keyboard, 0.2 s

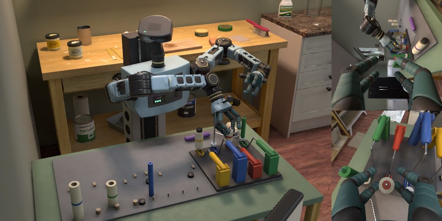R 259 842 1435, 38 74 -55, -83 0 -56, 42, tips 18 -29 131, 19 29 131, -19 22 131, -19 -23 131. L 381 773 1702, -48 1 -88, -1 100 1, 34, tips 18 26 131, 19 -25 130, -19 -25 131, -19 25 131. Base. Camera 950, -1 46 89, 100 1 0

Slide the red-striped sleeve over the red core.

R> r2 x1 middle 0 13 4 ring 0 -14 5
